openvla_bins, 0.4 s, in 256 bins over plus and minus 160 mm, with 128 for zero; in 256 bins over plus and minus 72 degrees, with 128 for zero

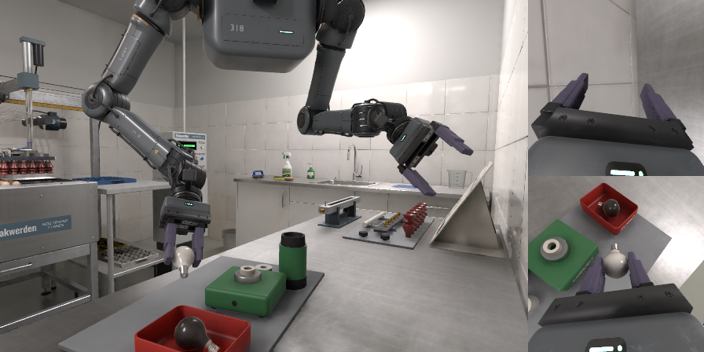R -152 153 598, 12 72 -68, -90 -21 -39, 42. L 351 -10 618, 25 64 -73, -36 76 54, 94. Base. Camera 282, 1 -100 -7

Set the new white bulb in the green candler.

144 115 127 131 98 156 97 128 128 128 128 128 128 255 128 128 128
